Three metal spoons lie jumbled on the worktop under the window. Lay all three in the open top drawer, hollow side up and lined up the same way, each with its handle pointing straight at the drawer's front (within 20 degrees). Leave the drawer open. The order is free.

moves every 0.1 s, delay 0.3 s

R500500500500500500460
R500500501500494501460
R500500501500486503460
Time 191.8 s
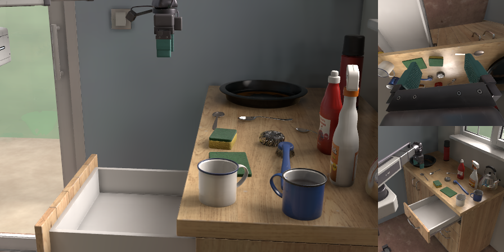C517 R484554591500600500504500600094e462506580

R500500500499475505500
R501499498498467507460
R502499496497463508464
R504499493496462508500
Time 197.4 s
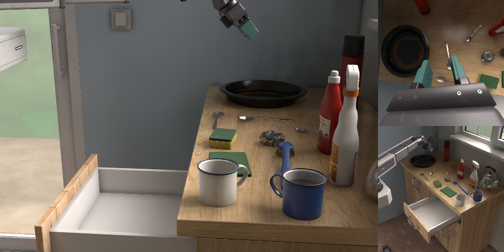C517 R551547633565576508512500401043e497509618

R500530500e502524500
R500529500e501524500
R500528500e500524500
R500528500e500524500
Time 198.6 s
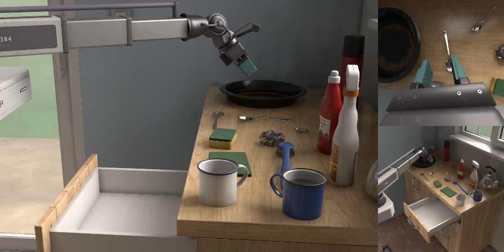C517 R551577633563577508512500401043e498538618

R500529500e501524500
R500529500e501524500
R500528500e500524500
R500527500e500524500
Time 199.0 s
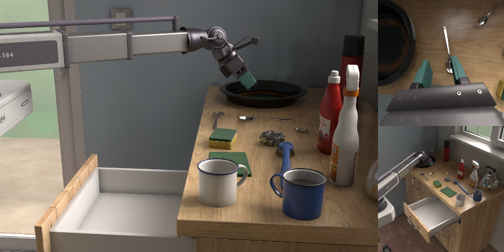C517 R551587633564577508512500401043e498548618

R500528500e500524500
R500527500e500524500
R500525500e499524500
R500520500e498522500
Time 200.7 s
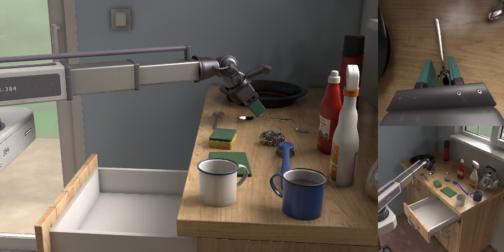C517 R560609629560580508514500401029e508570615

R502506501499500507500
R502505501499500507500
R502505501499500507500
R502504500499500506500
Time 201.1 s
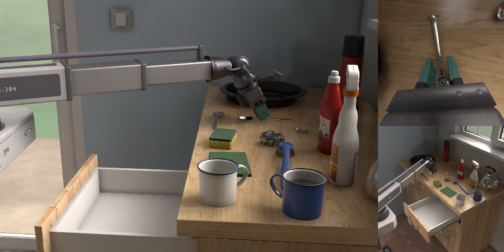C517 R563613628548588507514500401029e517570616

R502503500499500504500
R501501500500500502500
hold
hold
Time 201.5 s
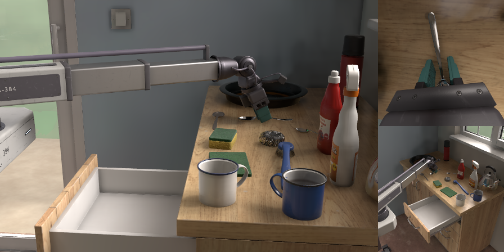C517 R564615629539592505514500401029e522570617

R501501500500500500471
hold
hold
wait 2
R501501500500500500500
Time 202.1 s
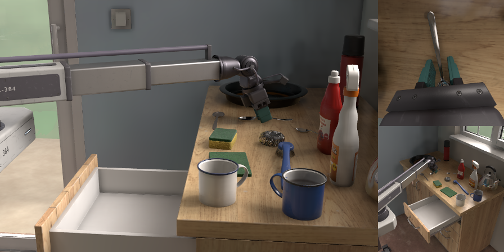C517 R564615629537593505514500401029e523570617

hold
hold
R501500500500500499500
R501498500501500496500
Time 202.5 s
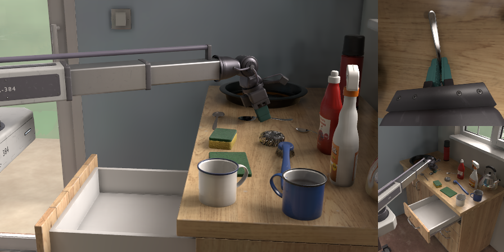C517 R564615629537593505514500401007e523570617

R501495500501500492500
R500492500501500489500
R499489500502500488500
R498489500502500488500
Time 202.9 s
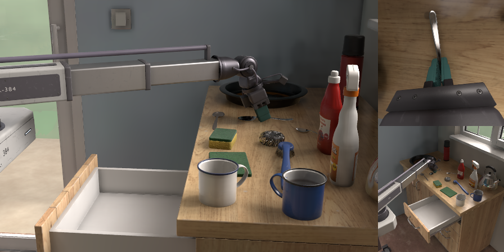C517 R564615629540592506514500401006e522570617

R499490500502500489500
R499493500501500493500
hold
hold
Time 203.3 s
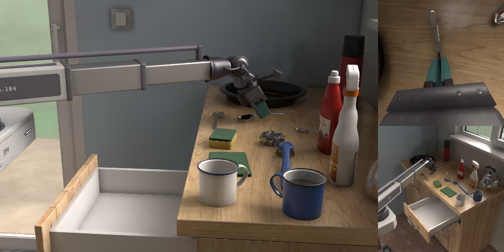C517 R564611628554584508514500401006e515570615

hold
R500498500
R500492500e500492501
R500485500e500485501
R499482500e499482501
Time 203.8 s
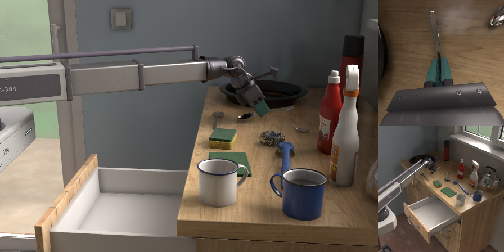C517 R564610628558581508514500401006e513570615

R500486500e499487500
R500494500e500495500
hold
hold
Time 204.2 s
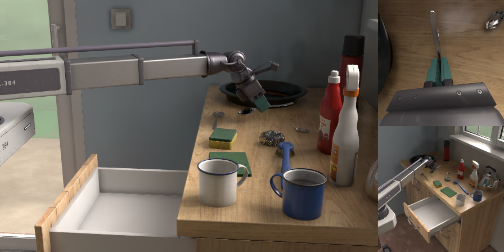C517 R564605628557581508514500401006e513565615

hold
R489501488500506500500
R477502473500513501500
R463502459500520502500
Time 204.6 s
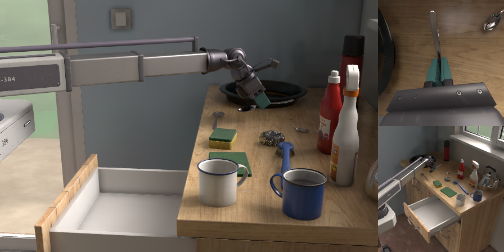C517 R564603628557581508514500401006e513564615

R455502452500524503500
R449503449500526503500
R447502450500526503500
R446503451500526504500
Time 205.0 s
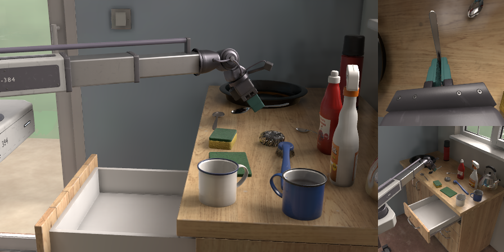C517 R556604619557582500499500400006e505564610

R444503452501527504500
R443503454501527503500
R441502456501527503500
R440503456502527503500
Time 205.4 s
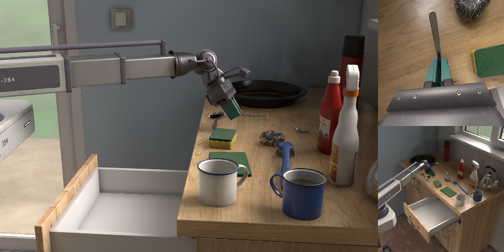C517 R535605600551584481464500407006e487564600

R440502456502528503500
R442503455502529503500
R443503455502531503500
R447503455502532502500
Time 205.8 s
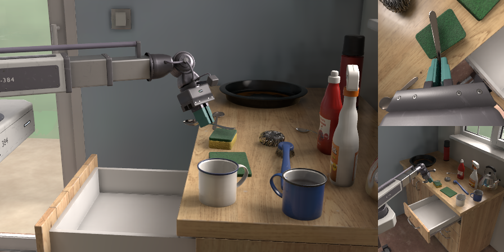C517 R512606582538586467433501426006e470564590

R451502457502532502500
R456502459503532501500
R461502460503533501500
R466502462503533501500
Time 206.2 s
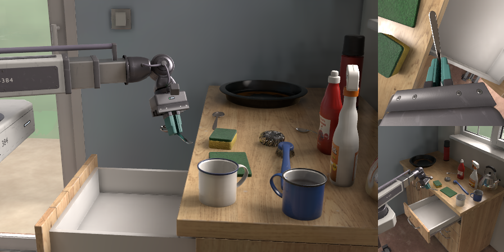C517 R492607566522588459411501454006e455564578

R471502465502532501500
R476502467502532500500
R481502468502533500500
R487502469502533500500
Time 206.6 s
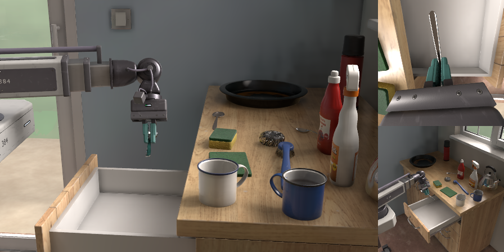C517 R473608548500590457400501502006e449564565

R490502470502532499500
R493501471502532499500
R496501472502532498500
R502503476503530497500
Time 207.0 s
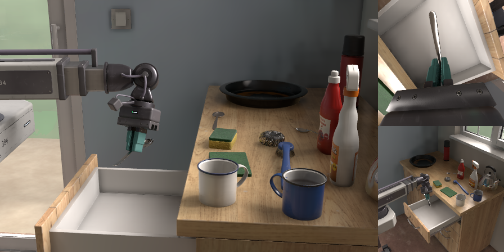C517 R465608535482592464411500546006e449564552

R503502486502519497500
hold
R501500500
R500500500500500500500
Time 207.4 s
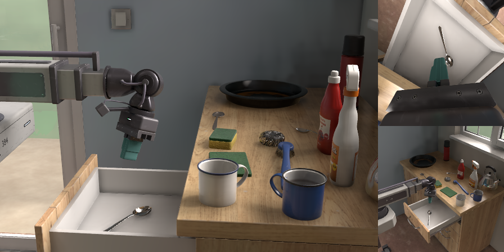C517 R463609524472594478439500579000e452564538

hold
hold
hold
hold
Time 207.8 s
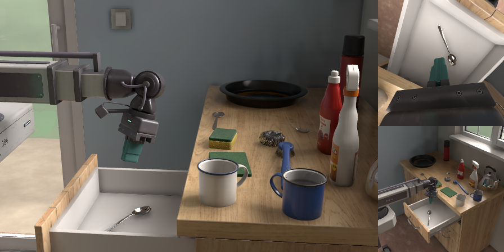C517 R464609523472594481444501583000e453564536

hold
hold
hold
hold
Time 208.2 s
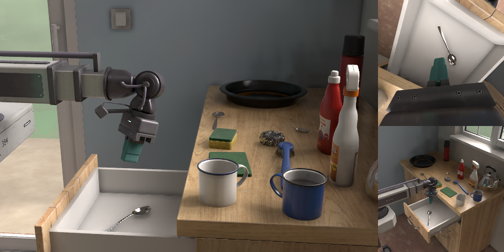C517 R464609523472594481444500583000e453564536

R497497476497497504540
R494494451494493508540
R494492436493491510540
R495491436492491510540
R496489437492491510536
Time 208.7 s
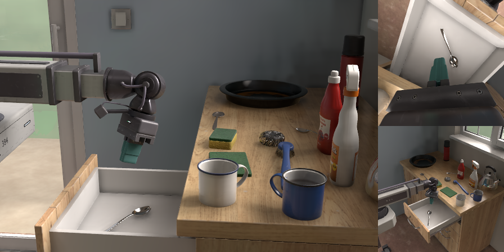C517 R463609517470593478442501582000e453564534

R497489436491490510500
R499488437491490509500
R500488440491490508500
R501491461494494505500
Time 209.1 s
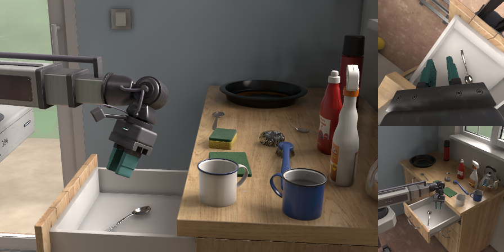C517 R461605492461585465433499574030e456564519

R500496484
hold
R500499500499499500500
hold
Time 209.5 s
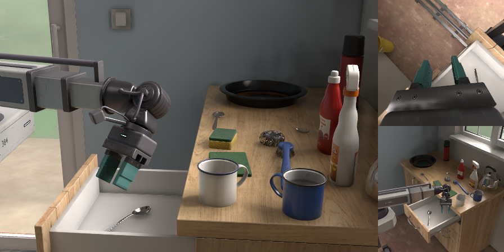C517 R461602473458578454425499567044e458564506

hold
B500503500
B500512500
B501525500
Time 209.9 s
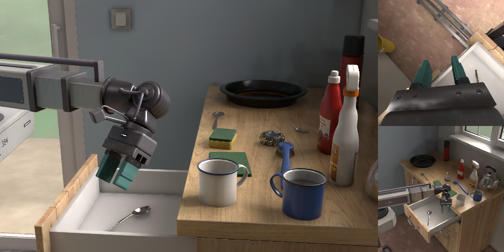C517 R461601473458578453425500566044e458564506

B502539500
B503550500
B503558500
R500500500 B503564499
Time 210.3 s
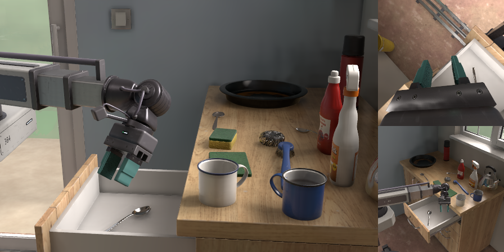C517 R461601479458578453425500566044e459564510

B504566499
B504566500
B503561500
B502555500
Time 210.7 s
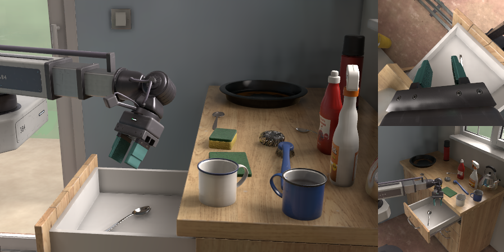C517 R463601503458578453425500566044e461564533

B502544500
B502533500
B501517500
hold
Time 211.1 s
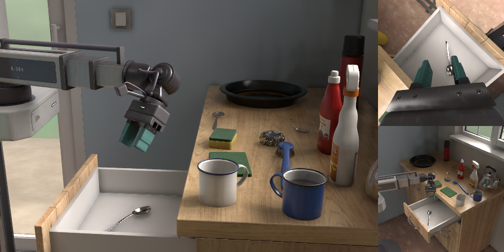C517 R466601528458578452425500566044e463564559

hold
hold
hold
hold
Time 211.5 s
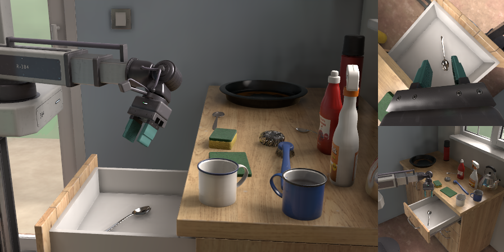C517 R466601534458578453425500566044e464564568

hold
R500501500
R500504500e500504500
R500510500e500510500
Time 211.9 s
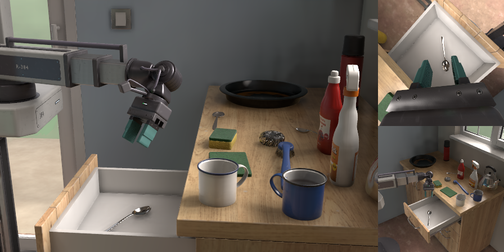C517 R466601534458578453425500566044e464564567

R500516500e500516500
R500523500e499521499
R500528500e499523499
R500531500e498524498
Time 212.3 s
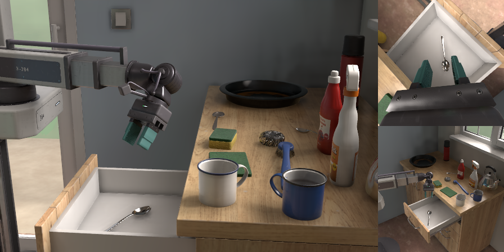C517 R466604534458578453425500566044e464565567

R500529500e499524499
R500529500e499524500
R500528500e500524500
R500528500e500524500
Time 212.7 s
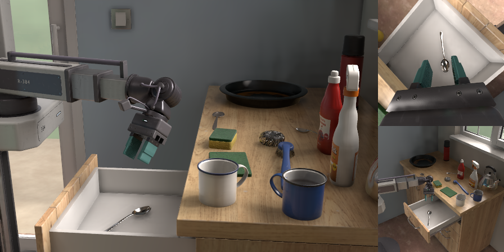C517 R466614534459579454425500566044e463574567

R500528500e500524500
R500528500e500524500
R500528500e500524500
R500528500e500524500
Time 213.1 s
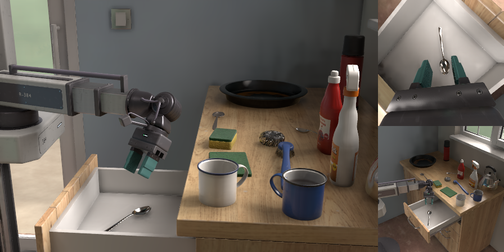C517 R466624534459579454425500566044e463584567

R500528500e500524500
R500528500e500524500
R500527500e500524500
R500523500e501524501
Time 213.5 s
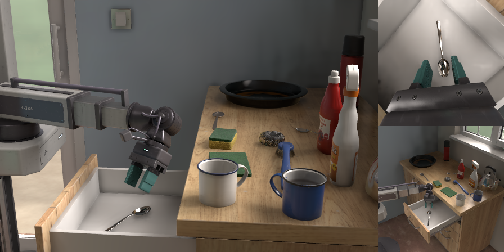C517 R466634534459579454425500566044e463594567

R500517500e501519502
hold
hold
hold
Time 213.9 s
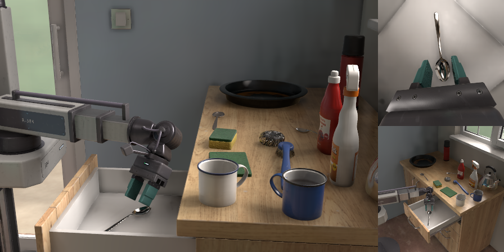C517 R466644534459578453425500566044e464604567

hold
hold
R495502494501500499486
R490503488502500498500
R485506483504501497500
